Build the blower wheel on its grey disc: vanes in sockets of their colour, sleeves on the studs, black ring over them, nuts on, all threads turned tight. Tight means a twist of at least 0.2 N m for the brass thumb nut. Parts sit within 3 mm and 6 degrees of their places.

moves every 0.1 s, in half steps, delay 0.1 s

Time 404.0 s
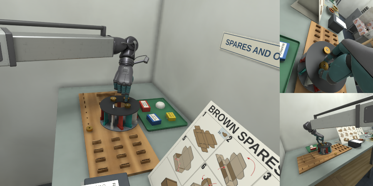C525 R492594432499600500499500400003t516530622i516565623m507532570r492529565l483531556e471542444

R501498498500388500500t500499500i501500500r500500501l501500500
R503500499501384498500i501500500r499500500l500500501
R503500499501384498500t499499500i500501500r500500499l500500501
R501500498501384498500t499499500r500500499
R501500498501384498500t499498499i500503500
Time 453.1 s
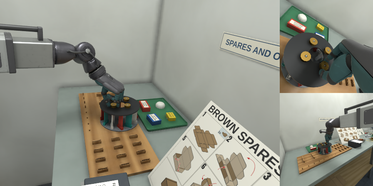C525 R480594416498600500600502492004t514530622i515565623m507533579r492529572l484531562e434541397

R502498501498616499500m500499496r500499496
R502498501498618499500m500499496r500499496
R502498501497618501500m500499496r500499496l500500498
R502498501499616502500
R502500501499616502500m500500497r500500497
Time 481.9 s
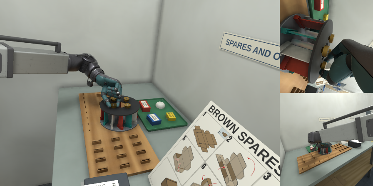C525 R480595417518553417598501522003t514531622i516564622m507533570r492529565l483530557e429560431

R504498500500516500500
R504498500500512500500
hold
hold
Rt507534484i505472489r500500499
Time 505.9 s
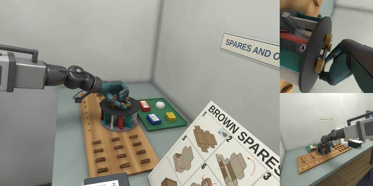C525 R493595418579554469536500593008t515528622i515566623m507536586r492531579l482532570e427559393

Rt503524490i504474492m500499496r500499496l501500497
Rt506538479i508459482m500498496l501499496
Rt506540476i509456478m500498496r500499496l502499496
Rt505540476i509456477m500498496r500499496l501499496
Rm500498496r500499496l501499496
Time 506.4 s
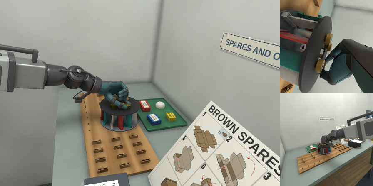C525 R493595418578554469537500593003t516531621i515564622m507534583r492530575l483531566e427559393

Rt505539477m500499496r500499496l501499496
Rm500499496r500499496l501500496
Rm500499496r500499496
R502502501500502500500m500499496r500499496l500500498
R503502503500512500500m500499496r500499496l500500498
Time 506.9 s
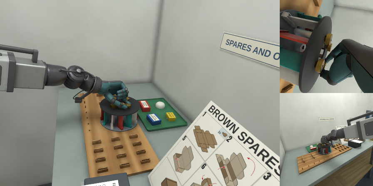C525 R493595418578554469537500593002t515531621i516564622m507532576r492529570l484530560e427559393

R503502503500522500500
R505500504500530500500m500500497r500500496l500501499
R505500504500532500500
R505500504498532499500t508540476m500501498
R505500504498532499500
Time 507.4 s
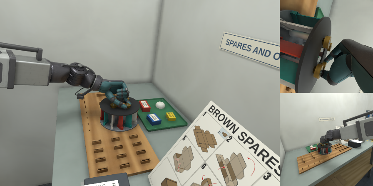C525 R494596419572554456552500586002t514530622i516563622m507532572r492528566l483531557e426559401

R503500503500532500500
R504500501500534500500t509542475i508458478m500500499r500501498l501500500
R504500501497534501500
R504500501497532501500
R505500498499520502500
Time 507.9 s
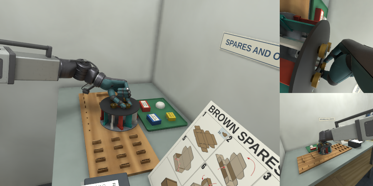C525 R493595419556553437575500566003t514530622i516562622m507533570r492529564l483531556e428559414

hold
hold
R503500499500500500500
hold
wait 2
R503500499500500500500
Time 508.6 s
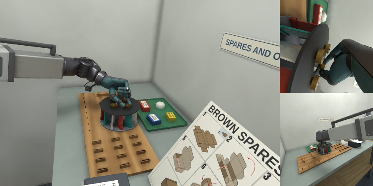C525 R493595420551554432580500560002t514531621i516562622m507533570r492529564l483531556e430559418

hold
hold
hold
R503500499t509541475i508459479
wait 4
Rt505525489i504476491
Rt497499501i500499500r500500499
Rt495485504i498514503m500501505r500500503l500499504
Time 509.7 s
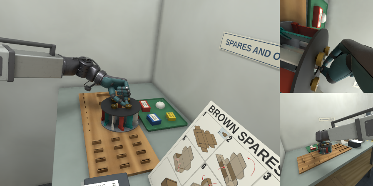C525 R493595421551553433580500560000t520543617i518551620m507532570r492529564l483531556e429559419

Rt495484504i498516503m500502509r500499505l499500505
Rt497487503i499511502r499500505l499500505
Rt499492501i499509500m500500507r499500505l500501508
Ri500508500m500501507r499503506l500501507
Ri500507500m500501503r499502505
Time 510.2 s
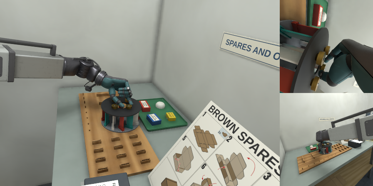C525 R493595420551554433580500560010t515526622i515569623m507534579r492529571l482531563e430559418

Rm500501503r500502504l500501504
Rt500498501m499501503r500501503
Rm499501503l500501502
Ri499500499m500501502l500501502
Rm500501501
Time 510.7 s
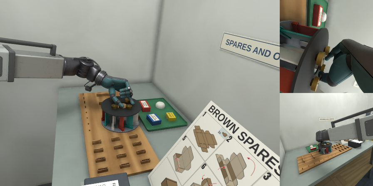C525 R493595420551554432580500560016t515524622i515575623m506536586r492531578l482532569e430559418

Rt501498500i500499499
Ri500497500l500500501
R501496498i500497501
R500488500i500497501
R502480501
R503478499t500501500
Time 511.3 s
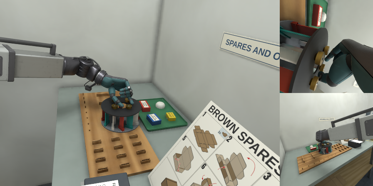C525 R493594420551554432580500560016t515523622i515572623m506536587r491532578l482532570e430558418

R503482499
hold
hold
R503500499
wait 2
R501486498500496500500
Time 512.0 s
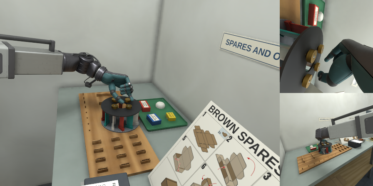C525 R493591420551554432580500560015t515524622i515571623m506536587r491532578l482532570e430555418

R501474498500490500500
R504480491500478500500
R507494483500468500500
R508506480500464500500
R507512481500464500500
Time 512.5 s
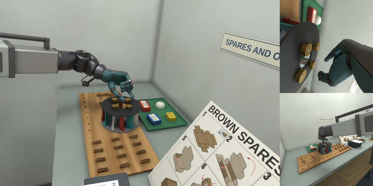C525 R494587419558553438573500568015t515524622i515571623m506536587r491532578l482532570e428552411

R503516486500464500500
R502518490500468500500
R502512494500480500500
hold
hold
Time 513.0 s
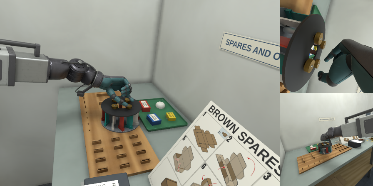C525 R495591417574553459548500588015t515524622i515571623m506536587r491532578l482532570e427555397

R500510500500498500500
R500520500500494500500
R503526499
R503524499
hold
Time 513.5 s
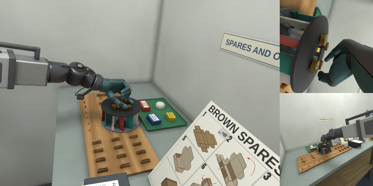C525 R495593417575553461546500589015t515524622i515571623m506536587r491532578l482532570e427558396

R500504500
hold
Rt499503500i500495500
Rt500505500i501494499
Ri501494499
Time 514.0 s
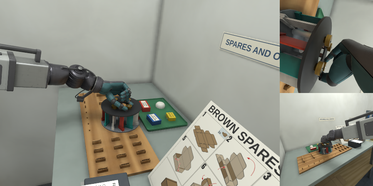C525 R495596417575553461546500589012t515525622i515568623m506536587r491532578l482532570e427559396

Rt500505500
Rt500507498i500496500
Rt502523491i503479494m500498497r500499496l501499497
Rt505537480i506463484m500498496
Rt506540477i508459480m500498496r500499496l502499496
Rt506540477i508458479m500498496r500499496l502500496
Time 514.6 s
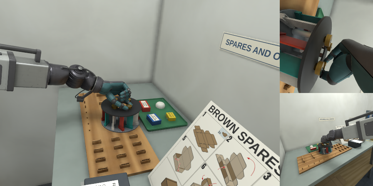C525 R495596417575553461546500589004t515530621i516564622m506535584r492531576l482532568e427559396

Rm501498496r500499496l502500496
Rm501499496r500499496l501499496
Rm500499496r500499496l501499496
Rm500499496r500499496l500499496
R504500501499504502500m500499496r500499496
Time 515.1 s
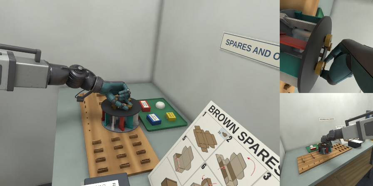C525 R495595417575553461546500589002t516531621i516564622m507533578r492529571l484530561e427559396

R503500503499514502500m500499496r500499496l500500498
R503500503500522500500m500499496r500500496
R505500504501526498500
R505500504500526500500m500500497r500500497l500501499
R505500504500526500500
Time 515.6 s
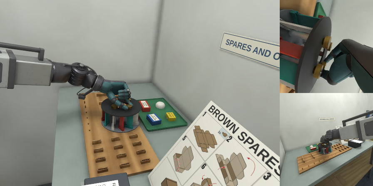C525 R495596417569553451557500582002t515531622i516564622m507532573r492528566l483530558e428559402

R504500501500520500500
Rt508541475m500501499r500501498
hold
hold
hold
hold
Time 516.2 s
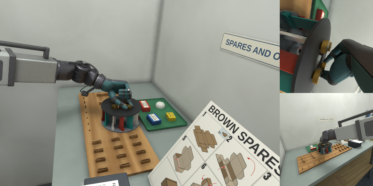C525 R495596417563553443567500575003t513530622i516563622m507533570r492529564l483531556e429559407

hold
R501500496
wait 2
Rt504524491i503478493
Rt500501500i500501500r500500501
Rt500499500r500499500
Rr500500499
R503500499t500499500i500499500r500500499
Rt500499500i500499500
Rt500495499i500504500m500500501r500500501
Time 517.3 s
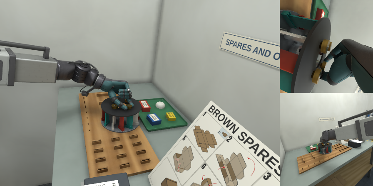C525 R495595417563553443567500574007t513527622i516566623m507533570r493529564l483531557e429559407

Rt501494499i500508500m500502505r499501505l500500502
Rt501496500i499509500m500501510r499501505l500500508
Rt501499500i499505500m499502512l500499508
Rt501501500i499500500r500501508l500501509
Ri500498500m500502504r500501507l500501505
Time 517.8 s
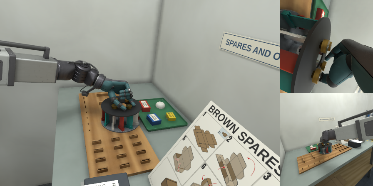C525 R495596417562553443567500574017t514523622i515575623m507534581r492530571l482530563e429559408

Ri500497500m500501503l500502504
Ri500497500m500501503r499501503l500501502
Rl500501503
R503490499m500501502
R503472497503500503500
R502456494509500510500t501495500i500505500
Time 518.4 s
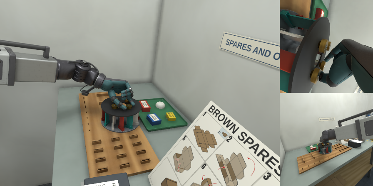C525 R495594417562553443567500574015t515523622i515571623m506536586r491531579l482532570e429559408

R501444492516500519500t501492500i500509500l500500501
R501440487522500526500t500489500i500511500
R500442483526500527500t500491500i500510500
R498446478526500527500i500506500
R496452473526500527500t500497500
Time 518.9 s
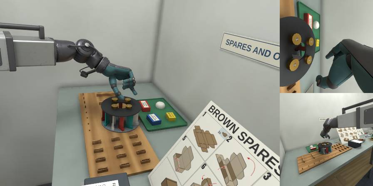C525 R495581414550573454567501574033t515512622i515584623m506537587r491531579l482532570e433541401

R494458467526500527500
R492464460524500527500
R492470456524500527500
R490478455525500529500
R489482453525500529500
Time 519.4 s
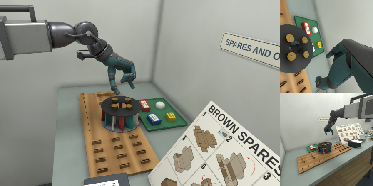C525 R491571406530591472567500574036t515510622i515585623m506537587r491531579l482532570e438526386

R488486450526500527500
R488488448524500527500
R489492446524500527500
R489496451520502525500
R490500460516502519500
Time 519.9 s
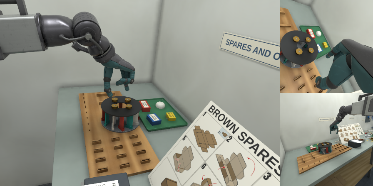C525 R487568393507600494567500575036t515510622i515585623m506537587r491531579l482532570e444520367

R494500476510500513500
R498500488
hold
hold
hold
hold
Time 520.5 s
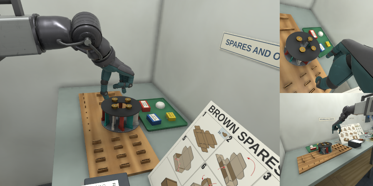C525 R485568389499600500567500574036t515510622i515585623m506537587r491531579l482532570e446520359

hold
R501502503
hold
R501500503
hold
R502500501
hold
